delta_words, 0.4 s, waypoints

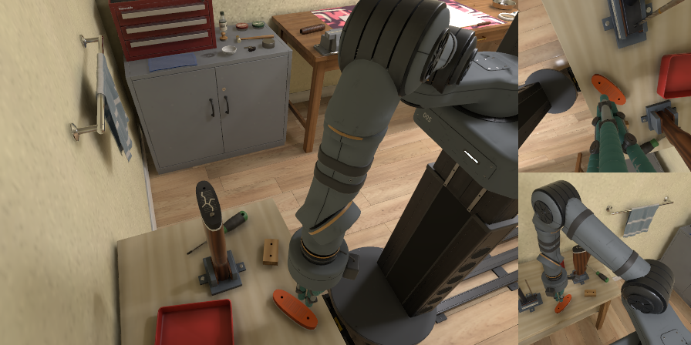R 101 664 283, 1 100 1, -71 1 -71, 8. Base. Camera 777, 0 71 70, 100 0 0

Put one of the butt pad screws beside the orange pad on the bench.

R right 12 down 39 near 8 cw 3 close 8 B500500500
